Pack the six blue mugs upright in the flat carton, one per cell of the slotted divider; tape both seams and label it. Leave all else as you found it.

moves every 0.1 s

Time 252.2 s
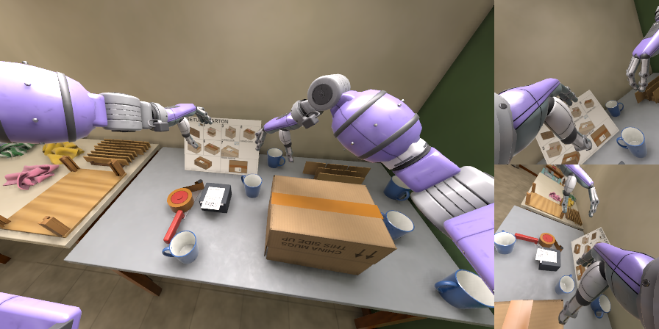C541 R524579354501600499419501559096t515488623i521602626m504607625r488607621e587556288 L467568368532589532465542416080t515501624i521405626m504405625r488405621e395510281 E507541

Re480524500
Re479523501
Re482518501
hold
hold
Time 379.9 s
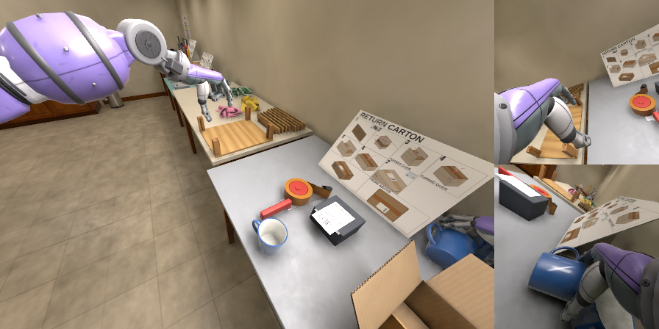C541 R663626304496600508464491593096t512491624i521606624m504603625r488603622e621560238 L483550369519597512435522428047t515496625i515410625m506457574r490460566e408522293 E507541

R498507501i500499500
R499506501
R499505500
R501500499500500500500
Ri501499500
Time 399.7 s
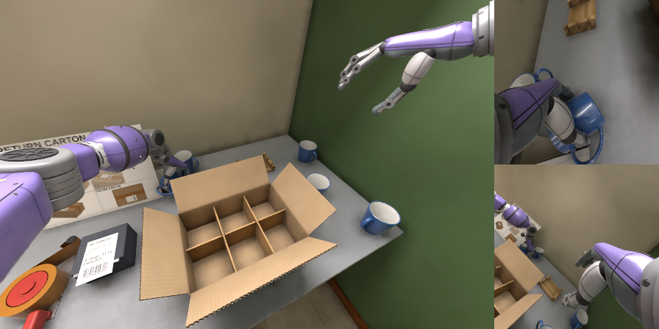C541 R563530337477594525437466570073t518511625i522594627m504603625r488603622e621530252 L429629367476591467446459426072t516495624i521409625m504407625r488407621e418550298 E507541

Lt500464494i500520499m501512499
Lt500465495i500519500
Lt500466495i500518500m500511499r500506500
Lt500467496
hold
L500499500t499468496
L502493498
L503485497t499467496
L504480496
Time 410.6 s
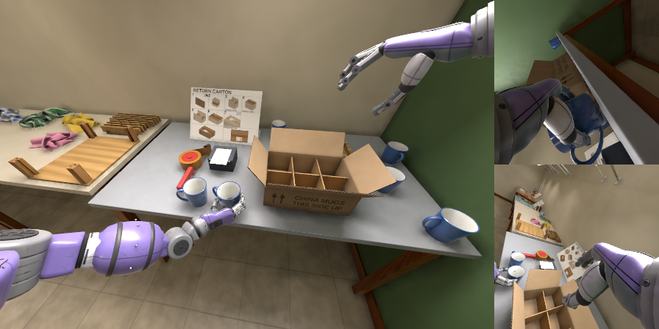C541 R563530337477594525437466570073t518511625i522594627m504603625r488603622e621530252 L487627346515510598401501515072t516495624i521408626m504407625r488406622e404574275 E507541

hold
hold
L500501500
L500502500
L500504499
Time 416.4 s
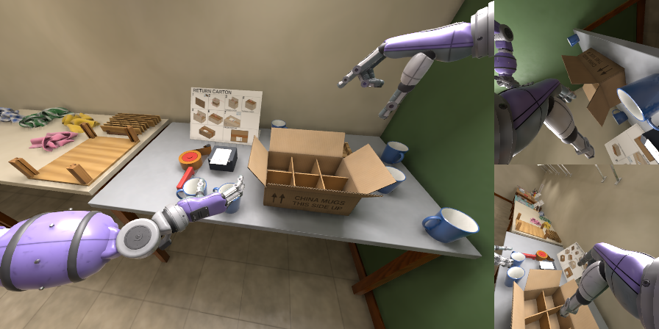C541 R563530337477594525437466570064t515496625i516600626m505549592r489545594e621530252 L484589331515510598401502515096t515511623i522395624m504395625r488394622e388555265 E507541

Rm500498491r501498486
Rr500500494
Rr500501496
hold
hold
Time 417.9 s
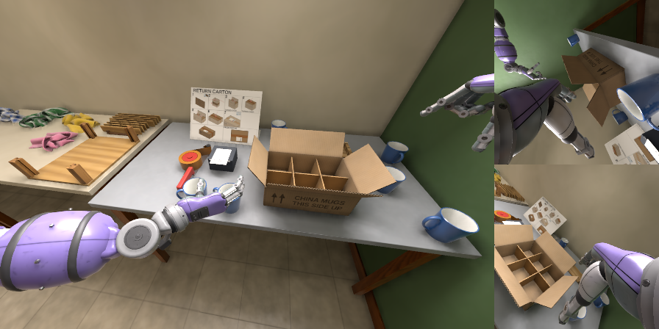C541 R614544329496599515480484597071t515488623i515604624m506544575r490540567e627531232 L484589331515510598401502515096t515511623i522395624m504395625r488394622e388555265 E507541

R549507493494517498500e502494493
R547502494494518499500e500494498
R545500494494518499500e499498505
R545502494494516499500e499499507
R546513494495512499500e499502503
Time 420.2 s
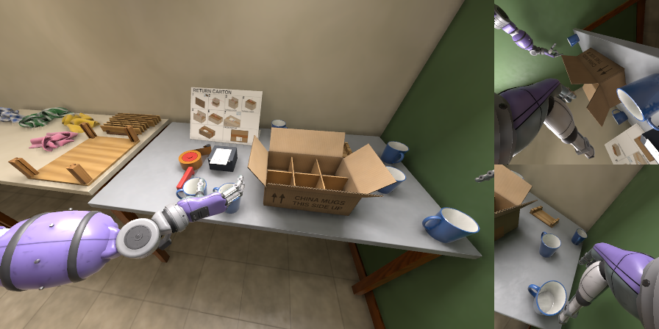C541 R671588320500600500523500597071t515488623i515604624m506544575r490540567e627539234 L484589331515510598401502515096t515511623i522395624m504395625r488394622e388555265 E507541

R497540498
R497547498
R497543499
R498535499
R499528499
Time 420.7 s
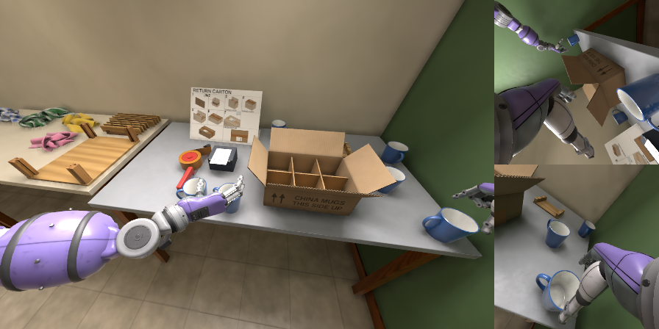C541 R669609319500600500523500597071t515488623i515604624m506544575r490540567e625546235 L484589331515510598401502515096t515511623i522395624m504395625r488394622e388555265 E507541

R500524500
R500522500
R500513500
hold
R500500500
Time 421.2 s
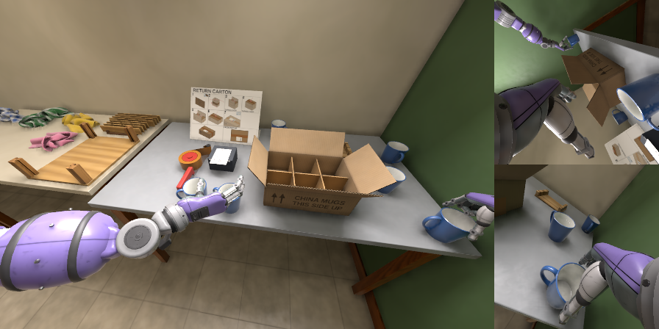C541 R669618319500600500523500597071t515488623i515604624m506544575r490540567e624550237 L484589331515510598401502515096t515511623i522395624m504395625r488394622e388555265 E507541

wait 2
Rt500508501i500496501
Rt500513501i500491501
Rt500514501i500488501
Rt500505500i500491499
Rt500509502i500494502m500500499r500500499
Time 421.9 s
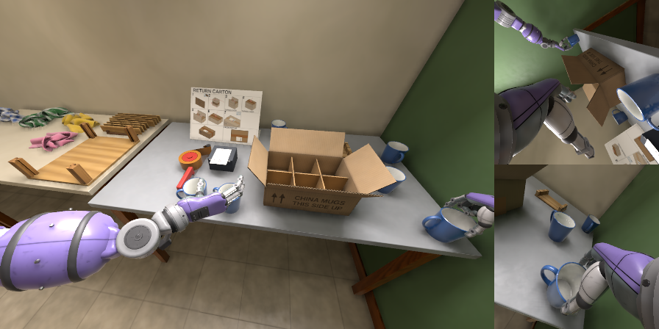C541 R669618319500600500523500597056t515498624i515595625m506544575r490540567e624550237 L484589331515510598401502515096t515511623i522395624m504395625r488394622e388555265 E507541

Rt501524501i501480503m501500497r500500497
Rt502539498i502465501
Rt502539497i502461499m500500497r500500497
Rt502539496i502461498m500500497r500500497
Ri502462498m500500497r500500497
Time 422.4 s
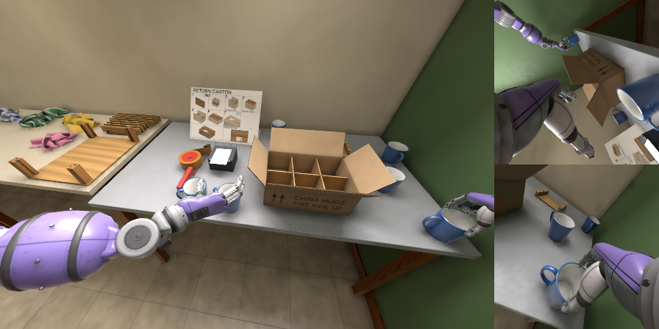C541 R669618319500600500523500597054t515500625i515594626m506544570r490541562e624550237 L484589331515510598401502515096t515511623i522395624m504395625r488394622e388555265 E507541

Rm500500497r500500497
Rm500500497r500500497
hold
Rm500500497r500501497
hold
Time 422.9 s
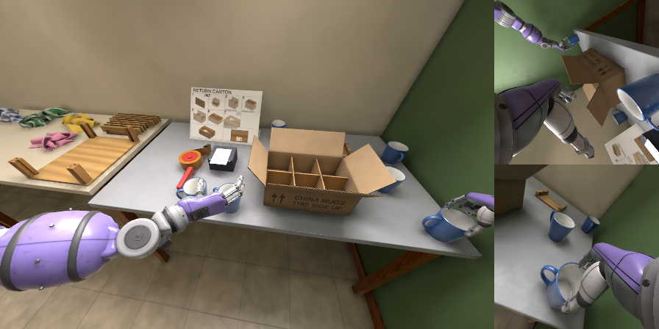C541 R669618319500600500523499597054t515500625i515594626m506544567r490541558e624550237 L484589331515510598401502515096t515511623i522395624m504395625r488394622e388555265 E507541

Rm500500497
Rm500501498r500501499
R500496500e501495501
R500483500e503488496
R501467501
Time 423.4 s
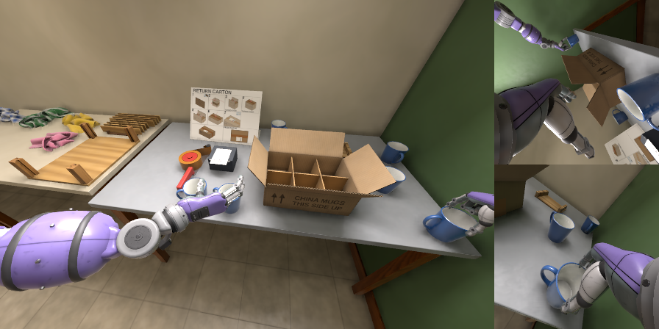C541 R669617319500600500523500597055t515500625i515594626m506545563r490542556e625548237 L484589331515510598401502515096t515511623i522395624m504395625r488394622e388555265 E507541

R500453500
R499444500
R498442501
R496444503
R493444506500501501500
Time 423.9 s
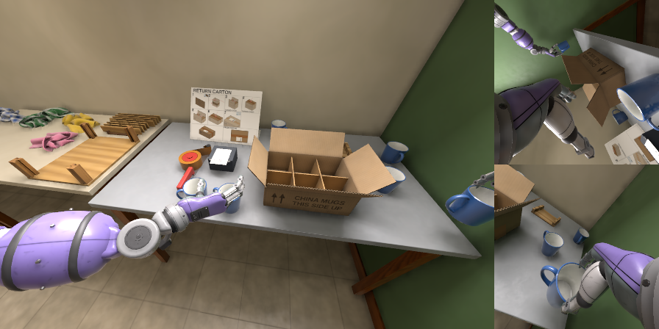C541 R668588320500600500523500597055t515500625i515594626m506545563r490542556e627539232 L484589331515510598401502515096t515511623i522395624m504395625r488394622e388555265 E507541

R488447509500503501500
R478457516500506500500
R469467523499508500500
R462472529500510500500e497492518
R459476531500511500500e495491521
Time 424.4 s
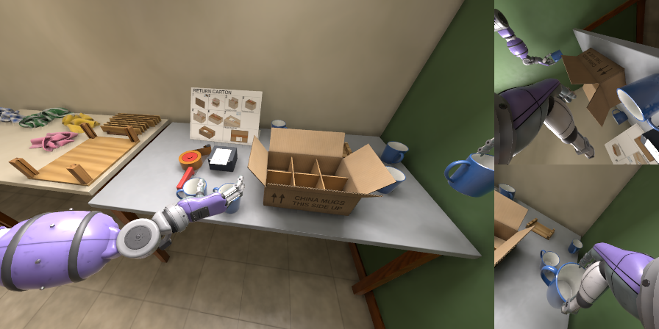C541 R655566329500600500535500594055t515500625i515594626m506545563r490542556e626534237 L484589331515510598401502515096t515511623i522395624m504395625r488394622e388555265 E507541

R459483530500512500500t501540496i503463498r499501500
R457488532500514500500
R456495533500515500500
R455497534500516500500
R455500533500517500500
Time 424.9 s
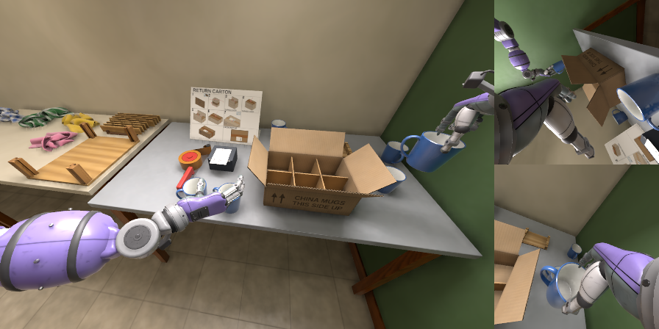C541 R633561346500600500558500582055t514500625i516594627m506545563r489543556e620532253 L484589331515510598401502515096t515511623i522395624m504395625r488394622e388555265 E507541

R455500533500518500500
R456502533500516499500
R455506533501513499500e467497540
R457512532500509500500e465500536
R458517531500506500500e464502532
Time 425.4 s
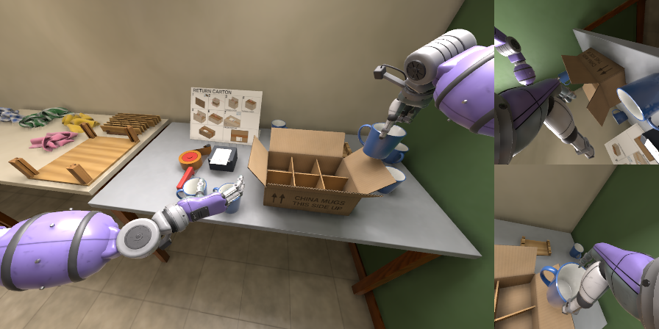C541 R609564364500600500577500564054t514500625i516594627m506545563r489543556e604531275 L484589331515510598401502515096t515511623i522395624m504395625r488394622e388555265 E507541

R460523529500505500500
R465526526501504500500
R475538518t503540496
R485543511
R495527505
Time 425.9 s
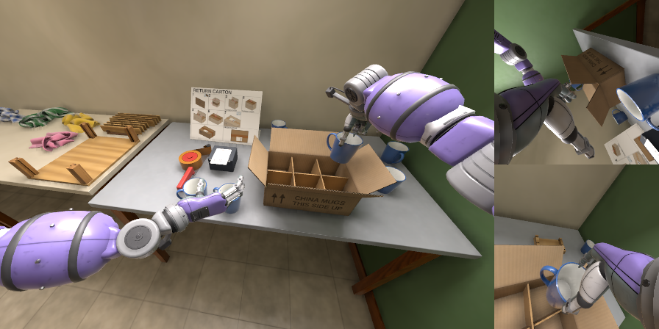C541 R594579376500600500581500559054t514500625i516594627m506545563r489543556e588538287 L484589331515510598401502515096t515511623i522395624m504395625r488394622e388555265 E507541

R498506501
hold
Rt504540496i501463498
hold
hold
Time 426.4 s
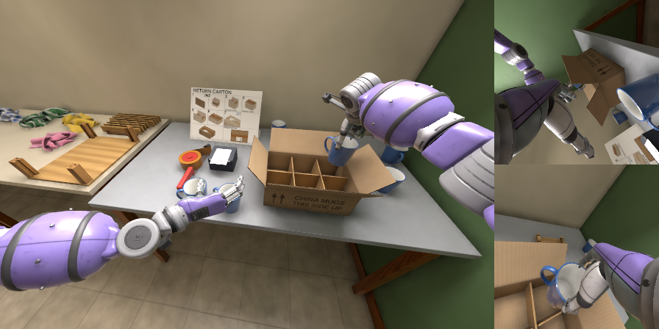C541 R593583376500600500580500559055t515500625i515594626m506545563r489543556e588539287 L484589331515510598401502515096t515511623i522395624m504395625r488394622e388555265 E507541

R501499500
hold
hold
R500513501497502498500
R500527502495503497500
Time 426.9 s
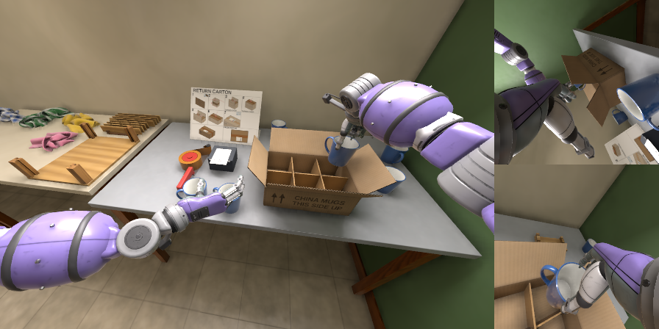C541 R593585377501600499581500558055t516500625i515594626m506545563r489543556e586540288 L484589331515510598401502515096t515511623i522395624m504395625r488394622e388555265 E507541

R498530502496502498500
R499526500
R500530499
R501536499
R500537500
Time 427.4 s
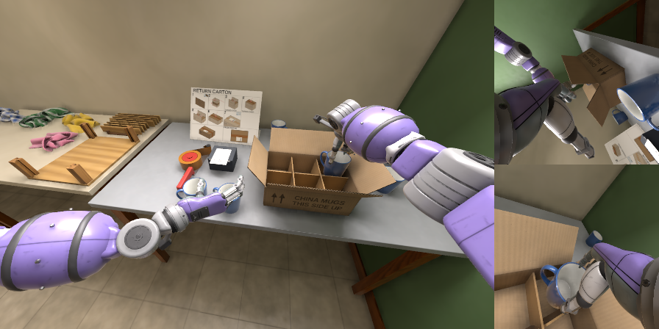C541 R593603377503600495582501557055t516500625i515594626m506545563r489543556e580547289 L484589331515510598401502515096t515511623i522395624m504395625r488394622e388555265 E507541

R499533501
R499526500
R500519500t501540496
R501509500
hold
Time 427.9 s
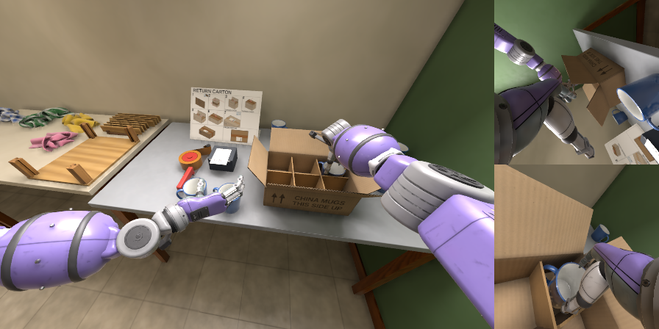C541 R593616376503600495582501557055t516500625i515594626m506545563r489543556e574553290 L484589331515510598401502515096t515511623i522395624m504395625r488394622e388555265 E507541

hold
Rt501538497i503465499
R500500500t500518500i501483501
Rt500499500i499500500
Ri499501500
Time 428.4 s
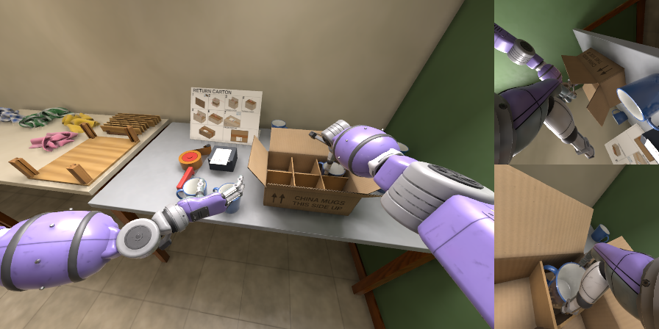C541 R593616377503600495582500557056t515499625i516594626m506545563r489543556e574553290 L484589331515510598401502515096t515511623i522395624m504395625r488394622e388555265 E507541

Rt500499500i499501500
Rt500499500i500501500
Rt500498501i500502500
Rt500494500i501505499m500499504r500498504
Rm500498507r501497506
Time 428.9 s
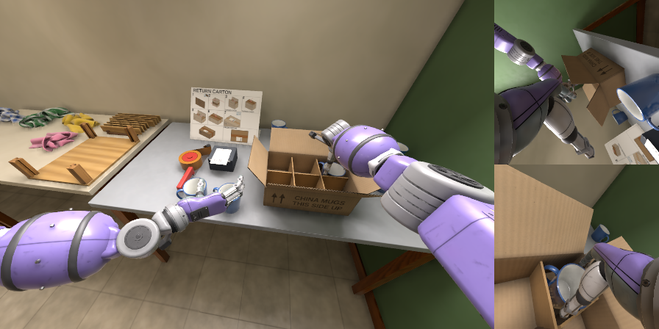C541 R593616377503600495582500557064t515494625i515600626m506545564r489543557e574553290 L484589331515510598401502515096t515511623i522395624m504395625r488394622e388555265 E507541

Rm500498508r501497507
Rm500500506r500499505
Rm500501504r500500504
Ri500502499
hold
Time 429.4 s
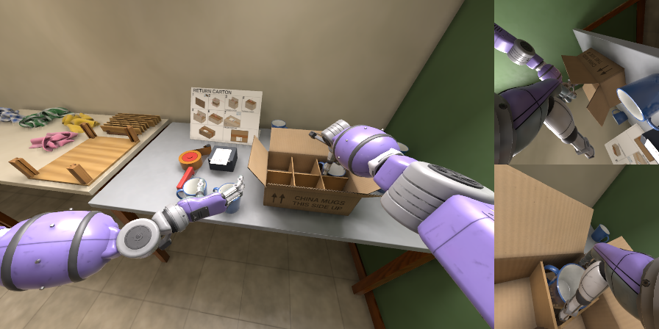C541 R593616377503600495582500557067t515491624i515601625m506544573r490540565e574553290 L484589331515510598401502515096t515511623i522395624m504395625r488394622e388555265 E507541

Rm500500501
hold
hold
R500492500i500504499
R500479500e511488501
R500465500
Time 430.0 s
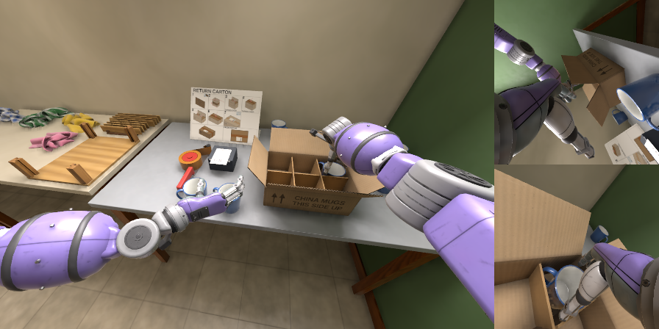C541 R593613377503600495582500557066t515491624i515600625m506544574r490540566e577551290 L484589331515510598401502515096t515511623i522395624m504395625r488394622e388555265 E507541

R500455500
R500449500
R500446500
R500446500
R499445500
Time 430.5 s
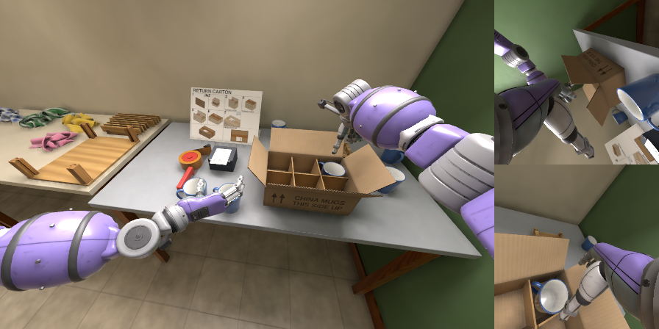C541 R593585377503600496582500557067t515491624i515603625m506544574r490540566e583539289 L484589331515510598401502515096t515511623i522395624m504395625r488394622e388555265 E507541

R500460500e498477502
R500482500
hold
hold
R500500500
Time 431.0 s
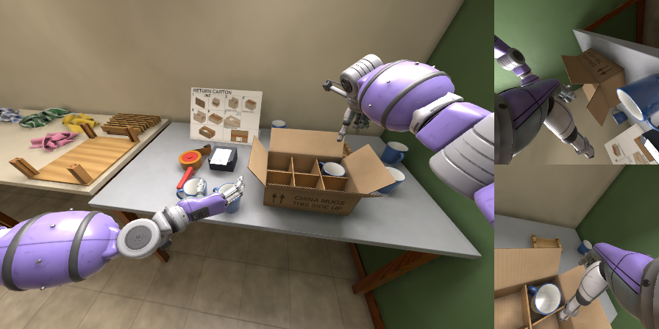C541 R593575377503600495582500557067t515491624i515603625m506544574r490540566e582533290 L484590331515510598401502515096t515511623i522395624m504395625r488394622e388555265 E507541

Li499500500m500502500
Lt500501500i498500500m500519499r500510501
Li496500500m500544485r500542493
Li495500500m501554462r501559471
Lm502539457r502550447
Lm502516470r502523453
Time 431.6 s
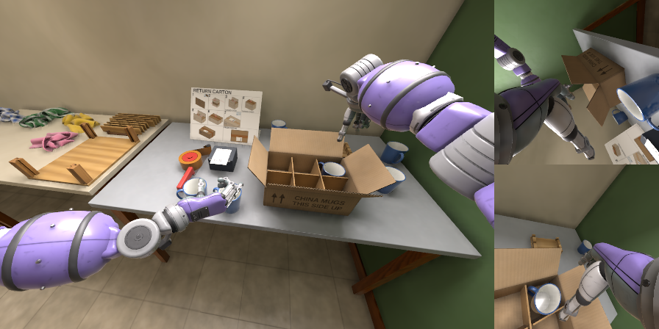C541 R593575377503600495582500557067t515491624i515603625m506544574r490540566e582533290 L484589331515510598401502515073t515512623i516396624m505453591r489456592e388555265 E507541

hold
Lm500502493
Lm500501495
L499499502498496498500
L497498504493491496500
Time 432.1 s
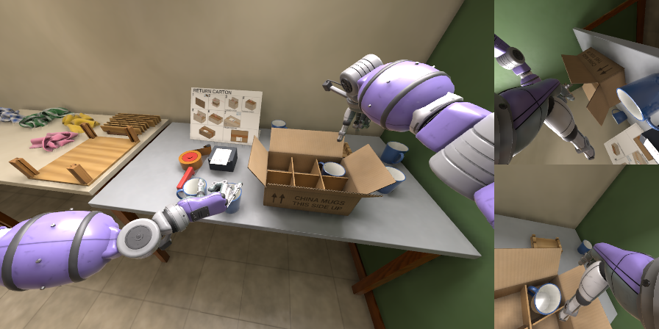C541 R593575377503600495582500557067t515491624i515603625m506544574r490540566e582533290 L484589332513511599401503513070t515512623i516397625m506457575r490460566e388556265 E507541

L495498505490487495500
L494499506490486494500
L495498506490486494500
L495498506489486494500
L495498505489486494500
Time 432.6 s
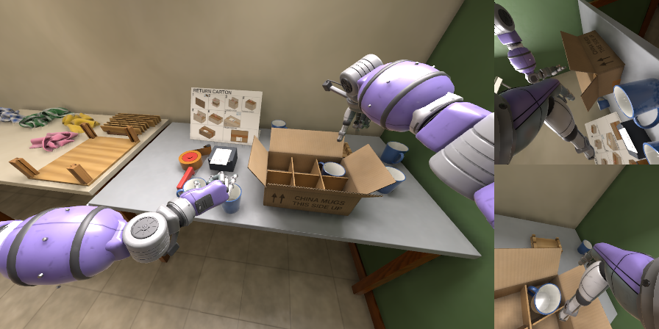C541 R593575377503600495582500557067t515491624i515603625m506544574r490540566e582533290 L481589335491529595402513486070t515512623i516397625m506457575r490460566e391557269 E507541

L494499506489486493500
L494498506490486493500
L494498507489486494500e509500514
L494498507489486494500e510499515
L494498507489486494500
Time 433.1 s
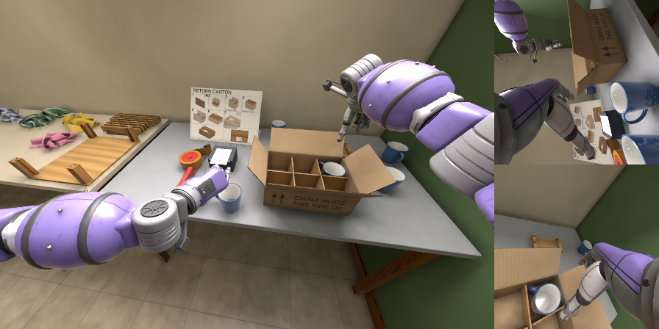C541 R593575377503600495582500557067t515491624i515603625m506544574r490540566e583533290 L477589338472550582411519458070t515512623i516397625m506457575r490460566e395558275 E507541

L494498507490486494500
L494498507490486494500
L494498507489486494500
L494498507489486494500
L494498507490486494500
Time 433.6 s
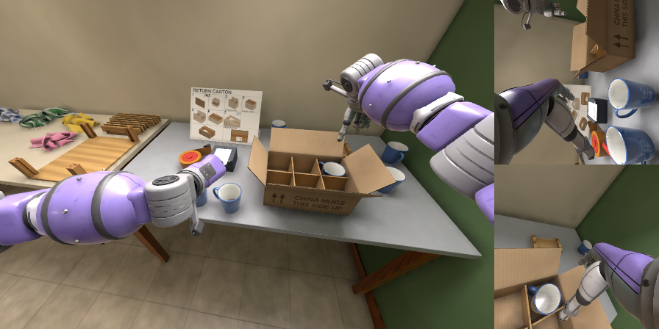C541 R593575377503600495582500557067t515491624i515603625m506544574r490540566e583533290 L473589341460568561427518433070t515512623i516397625m506457575r490460566e400558281 E507541

L493498507490486494500
L493498507490486494500
L493498508490486493500
L492499508492486492500e505496506
L490499509494486490500
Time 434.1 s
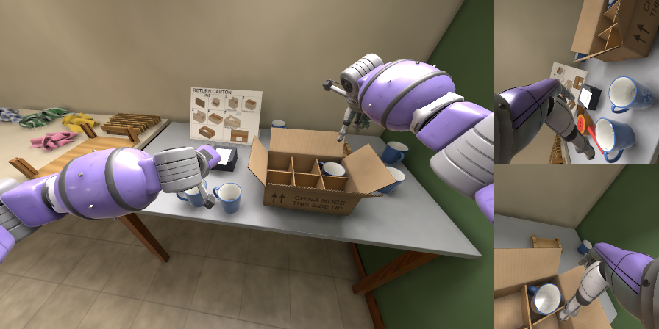C541 R593575377503600495582500557067t515491624i515603625m506544574r490540566e582533290 L469589344457583537450512414070t515512623i516397625m506457575r490460566e404557286 E507541

L489499509496486489500
L488499509496486488500
L489498509496486489500
L489499509497486489500
L489499508497486489500
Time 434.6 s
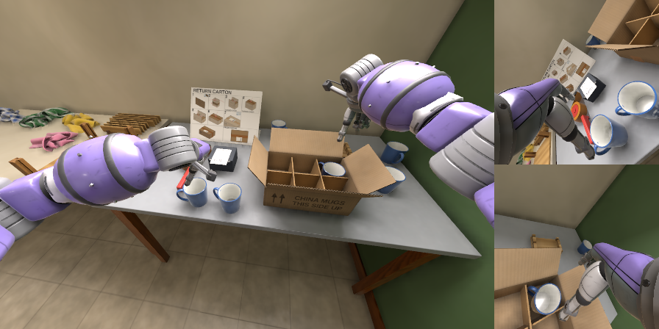C541 R593575377503600495582500557067t515491624i515603625m506544574r490540566e582533290 L463588348468593520476513404070t515512623i516397625m506457575r490460566e403557285 E507541

L488499508496486489500
L489499509496486489500
L488499509496485489500
L489500508497486489500
L488500508497486489500
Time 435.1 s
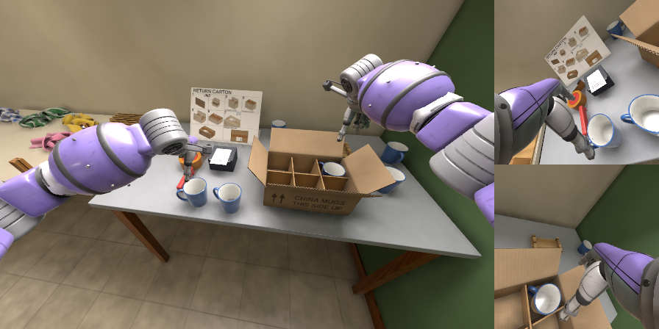C541 R593575377503600495582500557067t515491624i515603625m506544574r490540566e582533290 L458588352485599507505507400070t515512623i516397625m506457575r490460566e403558285 E507541

L488500508496486489500e497497499
L488499508496486489500
L491499506498490492500
L496500503499495496500
hold
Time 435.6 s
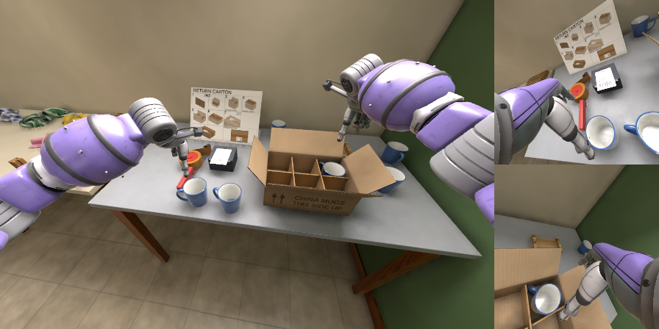C541 R593575377503600495582500557067t515491624i515603625m506544574r490540566e583533290 L453588355501600500525500403070t515512623i516397625m506457575r490460566e402557284 E507541

hold
L500503500
L500519500500499500500
L500538499
L501545499500498500500
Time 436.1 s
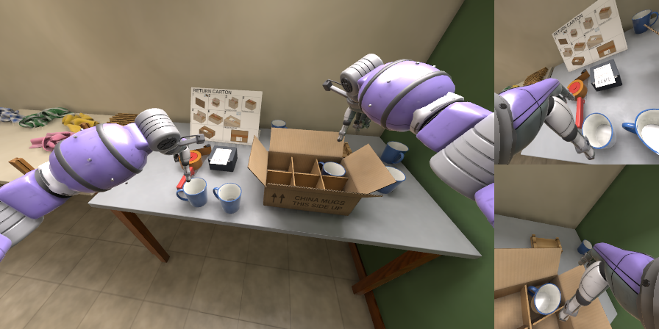C541 R593575377503600495582500557067t515491624i515603625m506544574r490540566e582533290 L454594355501600499526499403070t515512623i516397625m506457575r490460566e402560283 E507541

L501543500
L501535500
L501529500
L500525500e502506497
L500523499e501505498
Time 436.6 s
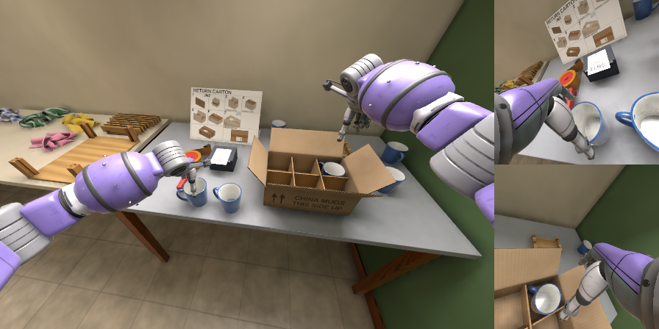C541 R593575377503600495582500557067t515491624i515603625m506544574r490540566e582533290 L454613355501600500528499404070t515512623i516397625m506457575r490460566e404567280 E507541

L500514500
L500505500
hold
hold
Lt500498501i499503501
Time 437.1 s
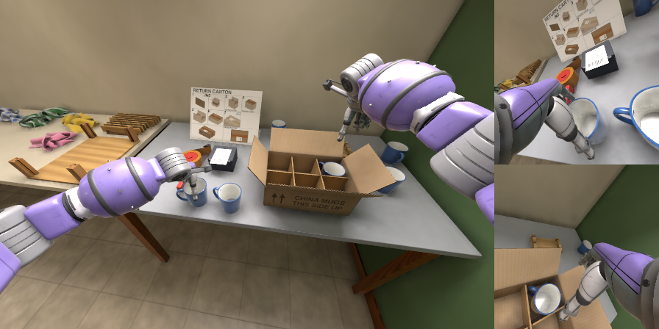C541 R593575377503600495582500557067t515491624i515603625m506544574r490540566e583533290 L454618355501600500528500404070t515512623i516397625m506457575r490460566e404568280 E507541

Lt500492501i499508501
Lt500488501i500512501
Lt500487501i500510500
Lt500500501i500498500
Lt500489503i500512502m500500498r500499498
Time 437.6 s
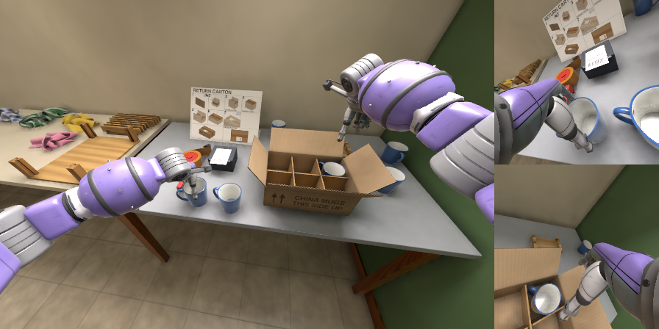C541 R593575377503600495582500557067t515491624i515603625m506544574r490540566e583533290 L454618355501600500528499404059t515505625i515404626m506457574r490460566e404568280 E507541

Lt500476502i501529500m500500497r500500497
Lt501462501i503540497m500500497r500500497
Lm500500497r500500497
Lt501462500i503537496m500500497r500500497
Lm500500497r500500497
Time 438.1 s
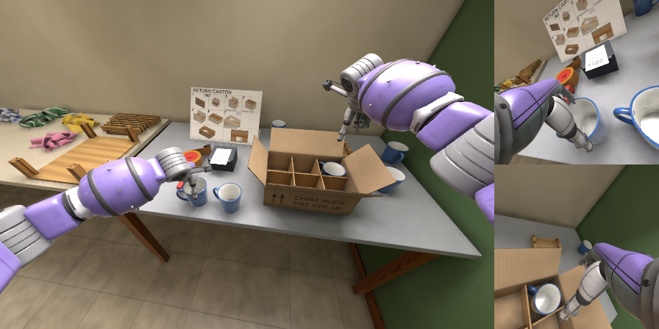C541 R593575377503600495582500557067t515491624i515603625m506544574r490540566e583533290 L454618355501600500528499404055t515503626i516408626m506457569r490460561e404567280 E507541

Lm500500497r500500497
hold
Lt502463500m500500497r500499497
hold
Li502538496m500500497
Lm500499498r500499499
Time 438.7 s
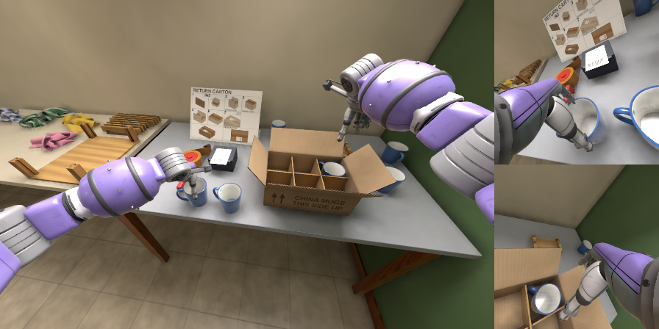C541 R593575377503600495582500557067t515491624i515603625m506544574r490540566e583533290 L454618355501600500528499404055t515503626i516408626m506457564r490459557e404568280 E507541

L500498500
L500486500
L500471500m500499499r500499499
L500457500
L500450500
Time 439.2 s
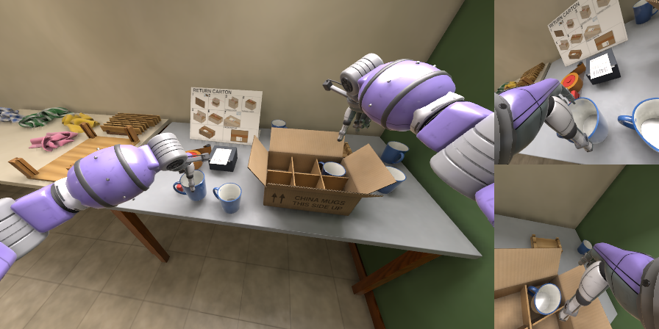C541 R593575377503600495582500557067t515491624i515603625m506544574r490540566e583533290 L454605355501600500528500404056t515503626i516408626m506455563r490457556e403564281 E507541

L501445501
L503446500e501479512
L506446500500502500500
L510447501500504501500
L519454501500508500500
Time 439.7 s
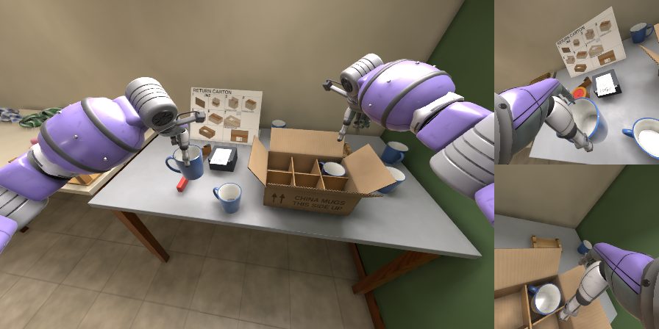C541 R593575377503600495582500557067t515491624i515603625m506544574r490540566e583533290 L457576355500600500523500403056t515503626i516408626m506455563r490457556e404554287 E507541

L528461502500512500500
L535471502499515500500
L541474502500518500500
L542479502500519500500e522490517
L538484502500518500500e520491514
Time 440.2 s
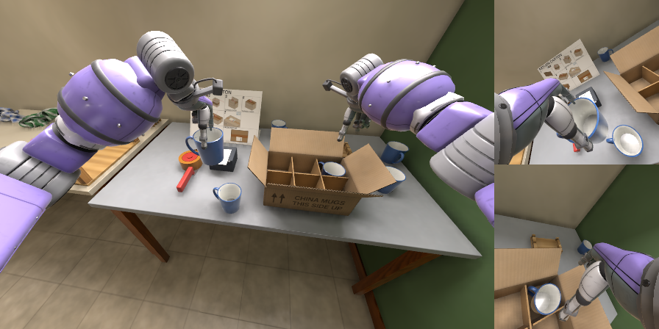C541 R593575377503600495582500557067t515491624i515603625m506544574r490540566e582533290 L477562356500600500493500400056t515503626i516408626m506455563r490457556e415549297 E507541

L535491502500518499500e518495511
L533497502500519499500
L531499502500519500500
L531499501501518500500
L531499501500519499500t503464500
